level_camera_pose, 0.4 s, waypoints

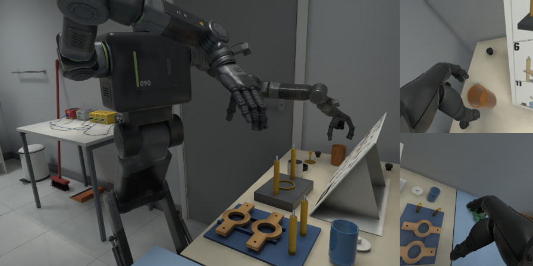R 103 158 669, 0 100 0, 57 0 -82, 96, tips 15 -12 123, 21 106 124, 4 106 125, -13 107 122, -28 104 102. L 599 374 1185, 0 100 -1, -99 0 -12, 75, tips 15 -2 124, 24 -91 126, 6 -92 125, -10 -40 66, -21 -40 59. Base. Camera 503, -1 27 96, 100 5 0
R526539417500600500557500418096t500500500i500500500m500500500r500500500l500500500 L650594546500600499401500488075t500500500i500500500m500500500r500500500l500500500 B500500500

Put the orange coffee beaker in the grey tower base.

L650607546500600500401500488075
